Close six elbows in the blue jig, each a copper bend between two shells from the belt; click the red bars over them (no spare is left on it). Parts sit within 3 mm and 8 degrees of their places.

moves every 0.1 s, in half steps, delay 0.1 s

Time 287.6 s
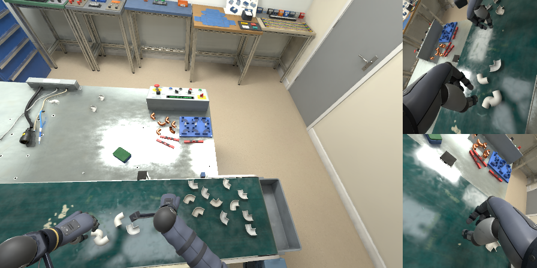C557 R486704276503598478496522598005t515532625i515561626m506543574r490541566l478539560e547661208 L423682254490599490440486421005t515467624i515439626m507456574r490460566l479461559e359668199

R394508450498468501500 L422516471501478497500
R407510456500470500500 L447514480500484500500
R420516463500476500500 L470510489500492500500
R445514475499484503500 L488504496
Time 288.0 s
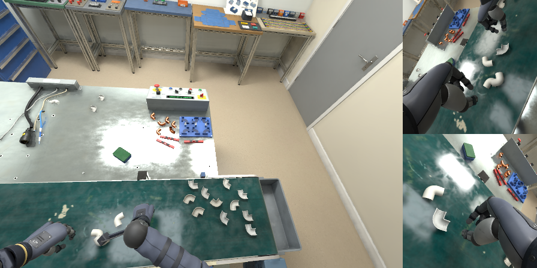C557 R464706266508597479474522594005t515532625i515561626m506543574r490541566l478539560e537663212 L408685248494599491452489413005t515467624i515439626m507456574r490460566l479461559e345670187

R468508485499490503500
R486504493500494500500
L502500499
hold
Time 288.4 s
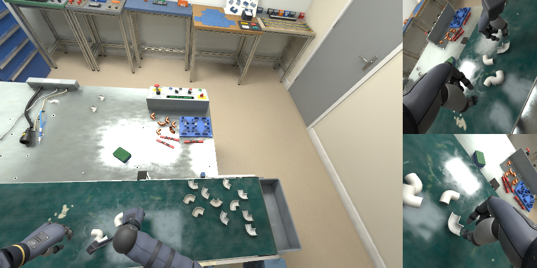C557 R457707263509597479467522592005t515532625i515561626m506543574r490541566l478539560e532665213 L407686248494599491452489413005t515467624i515439626m507456574r490460566l479461559e344670185

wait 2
R501506504
R503514507
R501528504
R502540499
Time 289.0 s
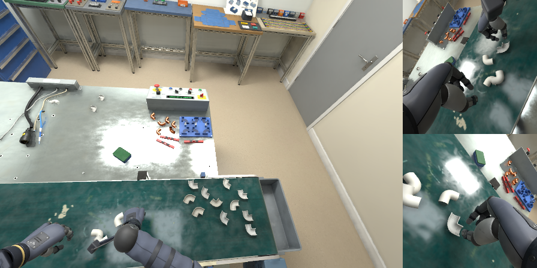C557 R458709264509597479468522592005t515532625i515561626m506543574r490541566l478539560e532666212 L407686248494599491452489413005t515467624i515439626m507456574r490460566l479461559e344670185

R502536499
R500524500
R499514498
R500508500t500506500i500496500
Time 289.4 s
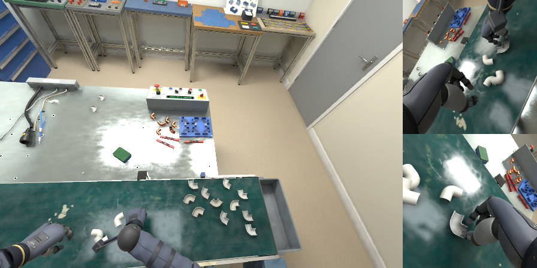C557 R458716264509597479468523592005t515532625i515561626m506543574r490541566l478539560e532669211 L407686248494599491452489413005t515467624i515439626m507456574r490460566l479461559e344670185

R500506500t500507500i500495500
Rt501507500i501495500
Rt501506499i501494500
Ri501495500
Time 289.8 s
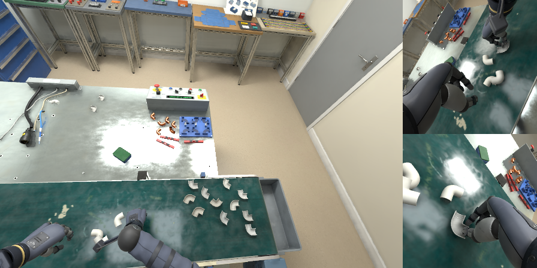C557 R458717264509597480468522592000t515539625i516556626m506544574r490541566l478539560e532669211 L407686248494599491452489413005t515467624i515439626m507456574r490460566l479461559e344670185

Rt500504499i500498499
R502498499t500506498i501496498m500500498r500500498l500500498
R506478500500502500500m500500497r500500497l501500497
R520454503500506500500i501494498m500500497r500500497e517476506
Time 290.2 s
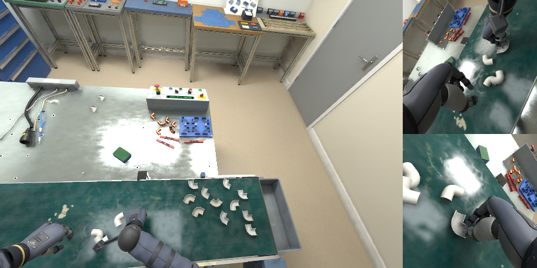C557 R458717263509597479468522592000t515541624i516555626m506544574r490541565l478539559e532669211 L407686248494599491452489413005t515467624i515439626m507456574r490460566l479461559e344670185

R561450506500520500500t500505499m500500497r500500497l501501498e546474497
R604460508500532500500e572480482
R627476509498536501500
R634488511498538501500
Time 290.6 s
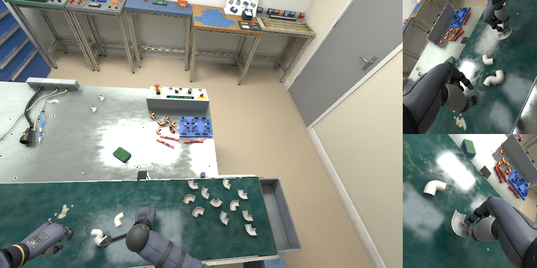C557 R470708265506598479481522596000t515542625i516554626m506544570r490540562l479540556e541665209 L407686248494599491452489413005t515467624i515439626m507456574r490460566l479461559e344670185

R634498511500538500500
R631500510499536498500
R631500510499536498500e563482457
R633502509500538500500e558480457
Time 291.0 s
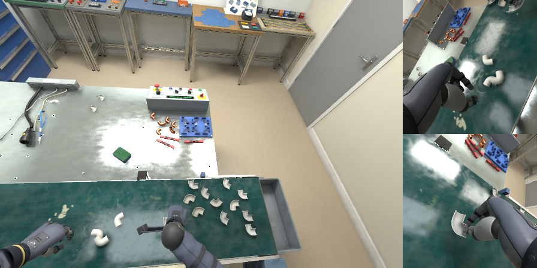C557 R500706267499597478509522597000t515542625i516555626m506544569r490540561l479540556e558663200 L407686248494599491452489413005t515467624i515439626m507456574r490460566l479461559e344670185

R634504511500538500500e552482458
R631510510499536498500
R618516509499534498500
R597520506500530500500
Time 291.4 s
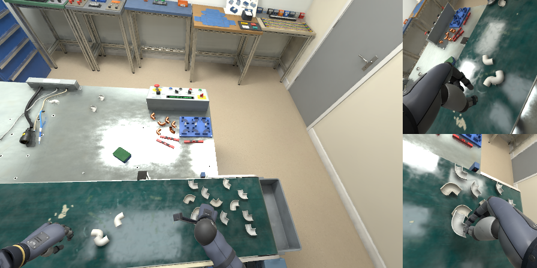C557 R529708269493597478536523590000t515542625i516555626m506544569r490540561l479540556e570659190 L407686248494599491452489413005t515467624i515439626m507456574r490460566l479461559e344670185

R567516505500520500500
R540512503499512498500
R518506501
hold
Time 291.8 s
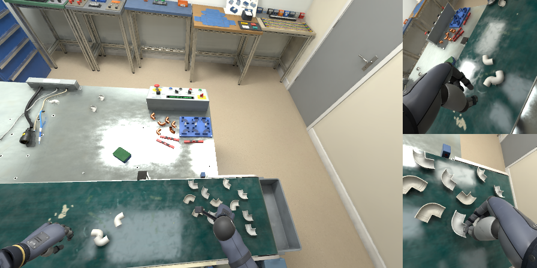C557 R545711271489597479551523583000t515542625i516555626m506544569r490540561l479540556e573659187 L407686248494599491452489413005t515467624i515439626m507456574r490460566l479461559e344670185

R500500500502500499500
hold
hold
R499506498
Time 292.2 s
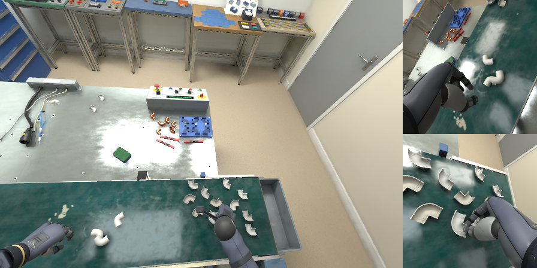C557 R546712271490597480551522583000t515542625i516555626m506544569r490540561l479540556e573659186 L407686248494599491452489413005t515467624i515439626m507456574r490460566l479461559e344670185

R499514498
R500518500
R498520501
R498516501
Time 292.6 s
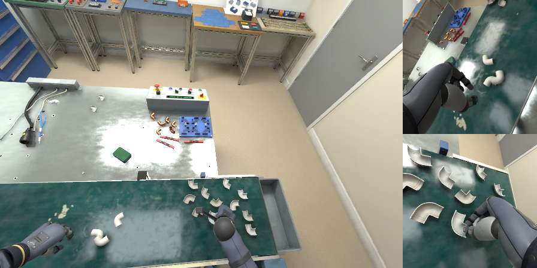C557 R546714271490597480551522583000t515542625i516555626m506544569r490540561l479540556e573660186 L407686248494599491452489413005t515467624i515439626m507456574r490460566l479461559e344670185

R500510500t501504499i500496499m500500499r500501499l500500499
Rt500501500i500499500r500500499l500500499
R499502498t500499500i500501500m500500501r500499500l500500501
Rt500498500i500502500m500500501r500500501l500500501
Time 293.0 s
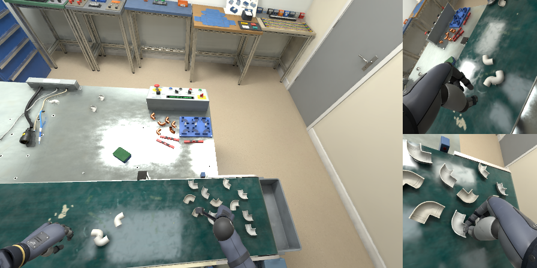C557 R546717271490597480551523583000t515542625i516555626m506544569r490541561l479540555e573661186 L407686248494599491452489413005t515467624i515439626m507456574r490460566l479461559e344670185

Rt500497500i500503500
R500490500t500495500i500504500
R500478500t500493500i499504500m500500502r500500502l500500501
R500464500l500500502
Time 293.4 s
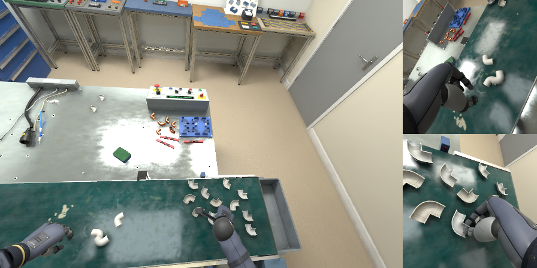C557 R546716271490597480551522583000t515538625i516558626m506544570r490541562l478540556e573661186 L407686248494599491452489413005t515467624i515439626m507456574r490460566l479461559e344670185

R500458500m500500502r500500502
R500460500m500500502r500500502
R500468500m500500502r500500502l500500501
R500482500i500500499
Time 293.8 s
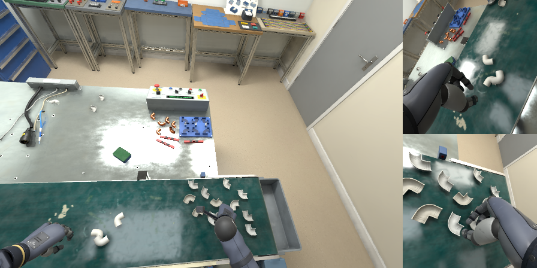C557 R546708271490597480551522583004t515533625i515561626m506544572r490541564l478540558e573658186 L407686248494599491452489413005t515467624i515439626m507456574r490460566l479461559e344670185

Rm500500501r500500501
Rl501499501
hold
R500498500 L499498498500498500500
R497488497500498500500e506488498 L497488497502492499500
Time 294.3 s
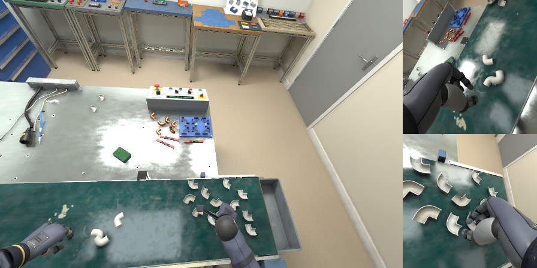C557 R546706271490597480551522583004t515533625i516560625m506544574r490540566l479539559e574657187 L407686248494599491452489413005t515467624i515439626m507456574r490460566l479461559e344670185

R491474493502494499500 L494472491504482499500
R484450487504488499500 L491444482506468498500
R475426482506482498500 L487426473509456496500
R469406478507478497500 L479440459511448496500e484476498
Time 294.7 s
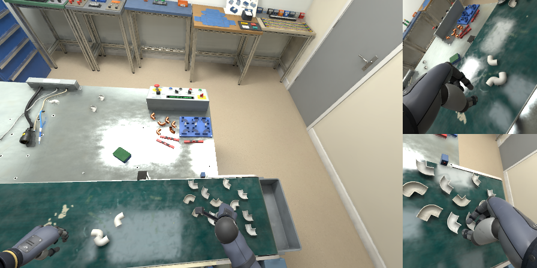C557 R544700269491598481547521586004t515533625i516560625m506544574r490540566l479539560e575654186 L406679246496600493465492407005t515467624i515439626m507456574r490460566l479461559e343668186

R461400473507476497500 L473468448510450498500e467470483
R452400466510476498500 L476494456506464500500e463470478
R442410459510474498500 L484510470504478499500e473474481
R429436451508474499500 L494510485502488499500e485486489
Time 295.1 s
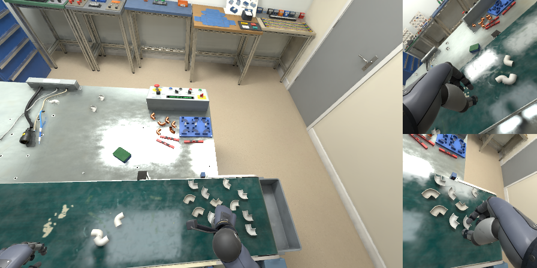C557 R535678263497599487532513594004t515533625i516560625m506544574r490540566l479539560e578648185 L402671237500600500499500400005t515467624i515439626m507456574r490460566l479461559e337662183

R417462443508476499500
R410486437509476501500 L501502502
R408502433507476501500
R415512439507476501500
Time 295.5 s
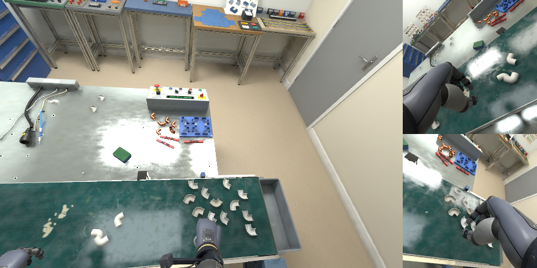C557 R518669251500600495513505599004t515533625i516560625m506544574r490540566l479539560e578647186 L401672235500600501504501400005t515467624i515439626m507456574r490460566l479461559e335660182

R428516449506480500500
R449514464503486501500
R470510480501492502500
R488506492
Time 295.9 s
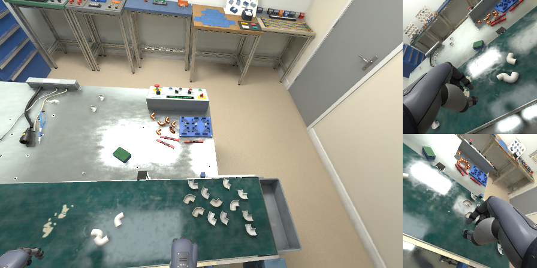C557 R502671240500600499498501600004t515533625i516560625m506544574r490540566l479539560e575650189 L401672235500600501504501400005t515467624i515439626m507456574r490460566l479461559e335660182

R497502497
hold
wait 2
B500500497
B500500491
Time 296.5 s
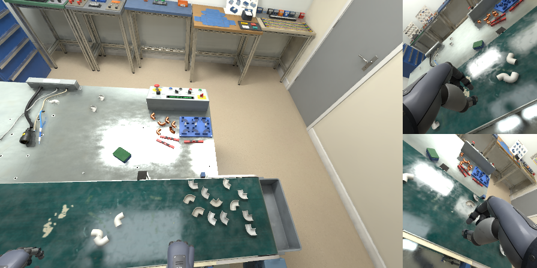C557 R501672239500600499497501600004t515533625i516560625m506544574r490540566l479539560e574650189 L401672235500600501504501400005t515467624i515439626m507456574r490460566l479461559e335660182

B500500484
B500500477
B500500471
R502500499 B500500465
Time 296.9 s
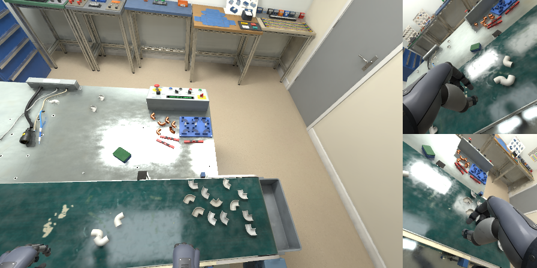C557 R506672237500600499502501600004t515533625i516560625m506544574r490540566l479539560e577650184 L406672238500600501500501400005t515467624i515439626m507456574r490460566l479461559e338660187

R502500499 L502500499 B500500460
B500500454
L502498499 B500500449
R502500499 L502498499500502500500 B500500444
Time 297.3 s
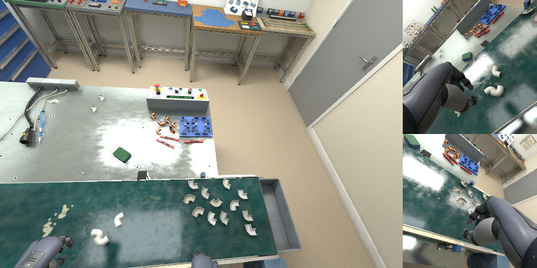C557 R520672230500600499514501599004t515533625i516560625m506544574r490540566l479539560e584650168 L420672243500600501488501401005t515467624i515439626m507456574r490460566l479461559e347661201

B500500440
B500500435
L500500500 B500500431
B500500428
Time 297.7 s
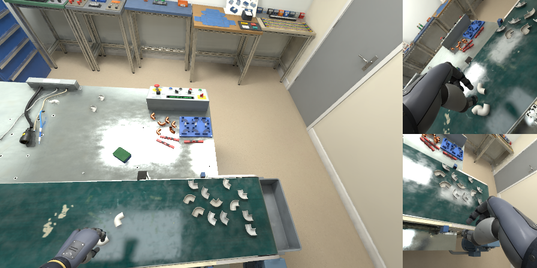C557 R539672216499600499532501595004t515533625i516560625m506544574r490540566l479539560e590650143 L444672247500600500469501405005t515467624i515439626m507456574r490460566l479461559e364660219

R501500497 L502500499 B500500425
B500500422
B500500420
B500500419
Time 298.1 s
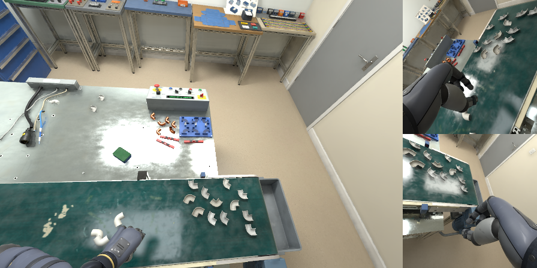C557 R559672193499600500553501585004t515533625i516560625m506544574r490540566l479539560e592650111 L473672246500600500448500415005t515467624i515439626m507456574r490460566l479461559e389661237

B500500418
B500500417
B500500416
B500500417
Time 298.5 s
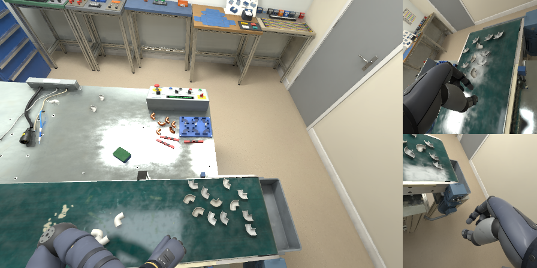C557 R574672165499600500572501569004t515533625i516560625m506544574r490540566l479539560e585650077 L504672237500600500428500431005t515467624i515439626m507456574r490460566l479461559e420661250

B500500418
B500500420
B500500422
B500500424
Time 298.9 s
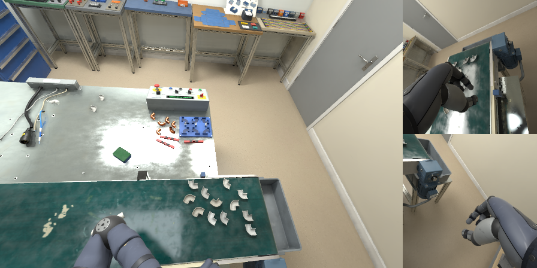C557 R581672133499600500587501549004t515533625i516560625m506544574r490540566l479539560e570650045 L532672221500600500413500451005t515467624i515439626m507456574r490460566l479461559e454661255

B500500426
B500500430
B500500434
B500500439
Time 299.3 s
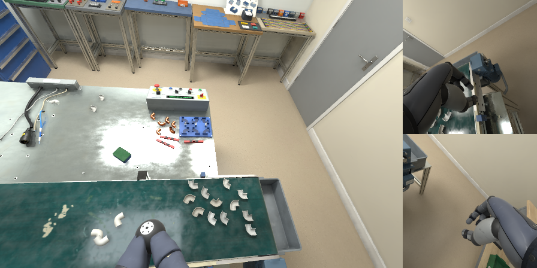C557 R580672104499600500596501527004t515533625i516560625m506544574r490540566l479539560e550650021 L553672201500600500404500472005t515467624i515439626m507456574r490460566l479461559e485661251

B500500443
B500500448
B500500453
R501500502 B500500459
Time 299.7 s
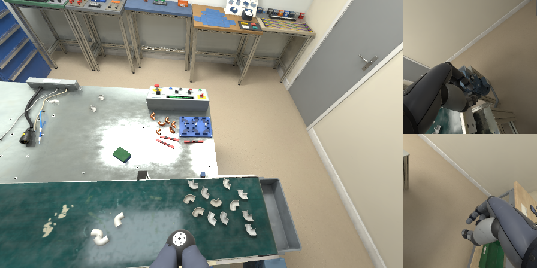C557 R575672082499600500600501510004t515533625i516560625m506544574r490540566l479539560e530650006 L565672182500600500401501490005t515467624i515439626m507456574r490460566l479461559e507661244

L499500503 B500500464
B500500470
R499498503 B500500477
B500500483
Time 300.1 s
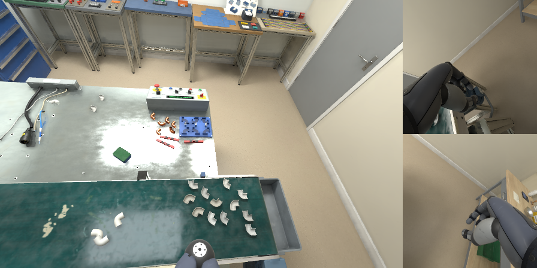C557 R570672069499600500600501498004t515533625i516560625m506544574r490540566l479539560e517650000 L571672169501600500400501501005t515467624i515439626m507456574r490460566l479461559e521660237

R501500502 L499500503500498500500 B500500489
R501500502
B503500499
B508500500
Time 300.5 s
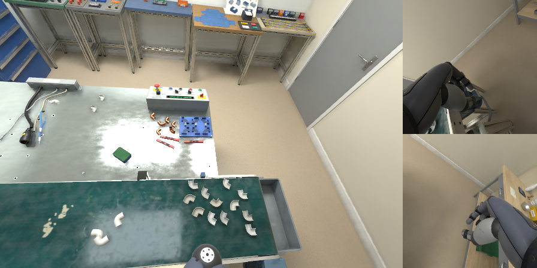C557 R568672065499600500600501495004t515533625i516560625m506544574r490540566l479539560e513651000 L573672165501600500400501504005t515467624i515439626m507456574r490460566l479461559e525660235

B514500501
B520500501
B526500500
B531500500
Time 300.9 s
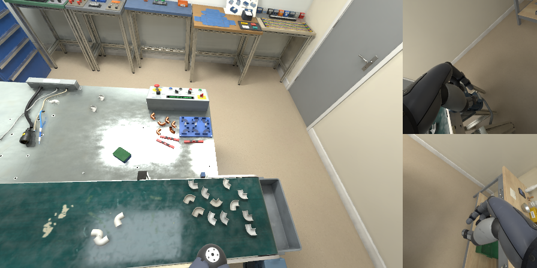C557 R574672065500600500600500495004t515533625i516560625m506544574r490540566l479539560e519651000 L578672165501600500400501504005t515467624i515439626m507456574r490460566l479461559e531660234

B536500500
B542500500
B547500500
B551500500
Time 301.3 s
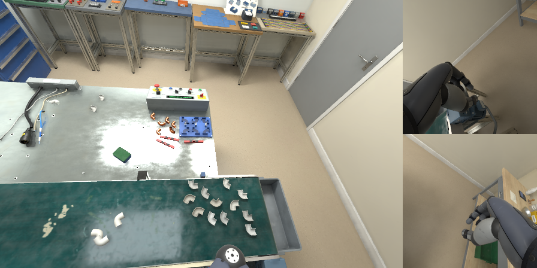C557 R590672064500600500600500495004t515533625i516560625m506544574r490540566l479539560e535651000 L594672164501600500400501504005t515467624i515439626m507456574r490460566l479461559e547660234

B555500499
B559500499
B562500500
B565500500
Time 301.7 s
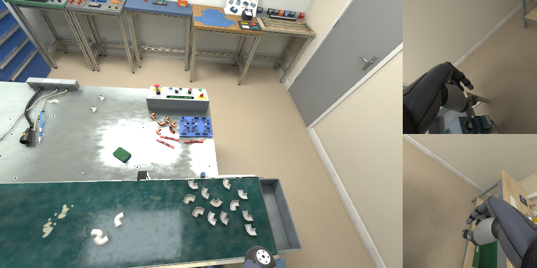C557 R614672063500600500600500495004t515533625i516560625m506544574r490540566l479539560e559651000 L619672163501600500400501504005t515467624i515439626m507456574r490460566l479461559e571660233

B567500500
B569500500
B571500500
B572500500
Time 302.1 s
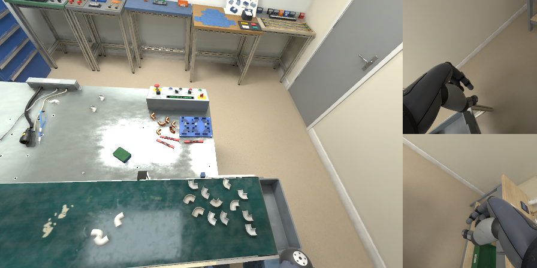C557 R644672062499600500600501495004t515533625i516560625m506544574r490540566l479539560e588651000 L649672162501600500400501504005t515467624i515439626m507456574r490460566l479461559e601660231

B572500500
B572500500
B571500499
B570500499
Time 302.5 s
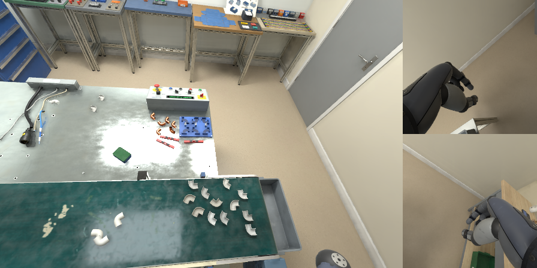C557 R676672060499600500600501495004t515533625i516560625m506544574r490540566l479539560e620650000 L681672160500600500400500504005t515467624i515439626m507456574r490460566l479461559e633660230

B569500500
B567500500
B564500500
B561500500
